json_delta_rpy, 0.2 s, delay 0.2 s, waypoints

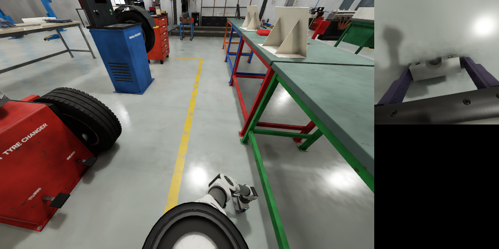R 557 -313 19, -3 11 -99, 99 14 -1, 96. Base. Camera 251 12 1077, 71 10 -69, 14 -99 0

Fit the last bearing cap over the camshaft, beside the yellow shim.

{"arm": {"position": {"x": 0.0, "y": 0.1, "z": 0.0}, "grip": 0.51}, "base": {"forward": 0.1, "left": 0.0, "turn_left": 0.0}}
